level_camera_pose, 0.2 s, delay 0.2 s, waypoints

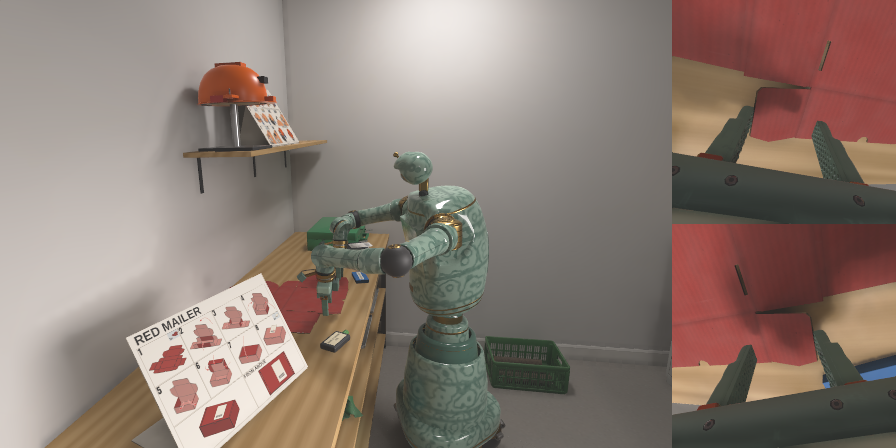R -1 621 1664, -4 97 -23, 15 23 96, 61. L -48 620 1354, 1 97 23, 15 -23 96, 62. Base. Camera 668, -1 23 97, 100 3 0
R500655666496597477515523596061 L488655589501597523515477596062 B500500500

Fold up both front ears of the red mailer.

R500653670497595470507530595059 L495653597501595530508470595060
